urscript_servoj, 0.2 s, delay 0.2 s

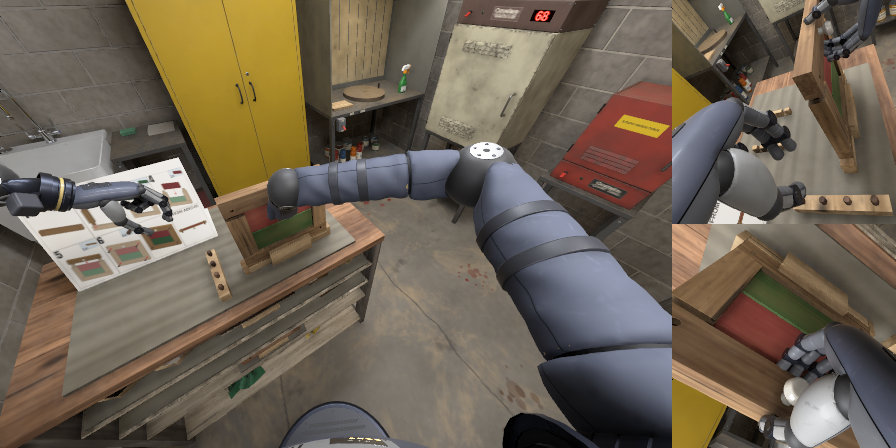R joints 94 7 -102 88 51 -60 -107, 638 105 286, 91 38 -15, -13 -7 -99, 44, tips 15 16 124, 21 75 125, 4 75 125, -13 76 121, -28 85 110. L joints 36 70 -18 96 102 -71 -23, 521 368 304, 2 -24 -97, -78 61 -17, 30, tips 15 -24 125, 24 -70 125, 6 -69 125, -10 -40 66, -21 -39 60. Torso joints 838. Base. Head -5 46. Camera 130 -7 671, 69 -6 -72, -9 -100 0
servoj([1.6379, 0.1190, -1.7737, 1.5377, 0.8898, -1.0529, -1.8649]) # right
rq_move(137) # right
set_thumb([0.015, 0.016, 0.124]) # right
set_index([0.021, 0.075, 0.125]) # right
set_middle([0.004, 0.075, 0.125]) # right
set_ring([-0.013, 0.076, 0.121]) # right
set_little([-0.028, 0.085, 0.110]) # right
servoj([0.6262, 1.2185, -0.3207, 1.6687, 1.7877, -1.2411, -0.4010]) # left
rq_move(175) # left
set_thumb([0.015, -0.024, 0.125]) # left
set_index([0.024, -0.070, 0.125]) # left
set_middle([0.006, -0.069, 0.125]) # left
set_ring([-0.010, -0.040, 0.066]) # left
set_little([-0.021, -0.039, 0.060]) # left
set_torso([0.838])
set_base([0.000, 0.000, 0.0000])
set_head([-0.0861, 0.8020])

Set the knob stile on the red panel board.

servoj([1.6348, 0.1185, -1.7761, 1.5381, 0.8894, -1.0527, -1.8633]) # right
rq_move(115) # right
set_thumb([0.015, 0.011, 0.123]) # right
set_index([0.021, 0.080, 0.125]) # right
set_middle([0.004, 0.080, 0.124]) # right
set_ring([-0.013, 0.081, 0.121]) # right
set_little([-0.027, 0.087, 0.110]) # right
servoj([0.6259, 1.2196, -0.3200, 1.6700, 1.7886, -1.2410, -0.4003]) # left
set_thumb([0.015, -0.023, 0.124]) # left
set_base([0.000, 0.000, -0.0005])
set_head([-0.0847, 0.8027])
